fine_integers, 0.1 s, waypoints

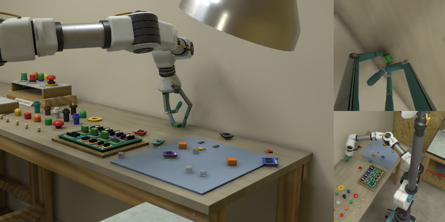R 768 -186 4, 26 1 -97, -51 85 -13, 52, tips 0 -27 200, -38 -22 123, -23 13 200. Base. Camera -448 -1244 418, 72 66 -22, 67 -74 2
76802,-18598,393,-7926,27771,-920,5242,0,-2720,19984,-3815,-2218,12278,-2293,1328,19983,0,0,0

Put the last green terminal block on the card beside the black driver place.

76784,-18579,369,-7995,27797,-1030,4476,0,-1920,19984,-3770,-2215,12314,-1493,928,19983,-3,-46,1
